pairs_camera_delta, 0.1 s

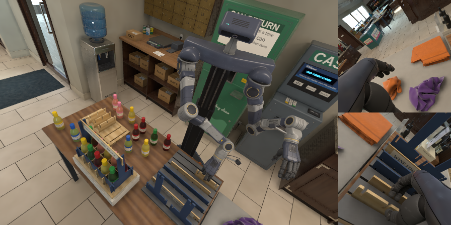R 242 396 1012, -16 72 68, -62 46 -63, 23, tips 15 28 125, 24 65 125, 7 66 125, -10 40 66, -22 39 60. L 541 273 818, -22 85 48, 25 -43 87, 96, tips 15 12 123, 21 -106 124, 4 -106 125, -13 -107 122, -28 -104 102. Base. Camera 1013, 15 -72 -67

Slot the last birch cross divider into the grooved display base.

R: position x=-2 y=+15 z=+13 rotation rx=-0.4 ry=-0.4 rz=-0.5 grip=-1 thumb thumb_x=+0 thumb_y=+0 thumb_z=+0 index index_x=+0 index_y=+0 index_z=+0 middle middle_x=+0 middle_y=+1 middle_z=+0 ring ring_x=+0 ring_y=+0 ring_z=+0 little little_x=+0 little_y=+0 little_z=+0 | L: position x=+0 y=+0 z=+0 rotation rx=+0.0 ry=+0.1 rz=-0.1 | base forward=+0 left=+0 turn_left=+0.0
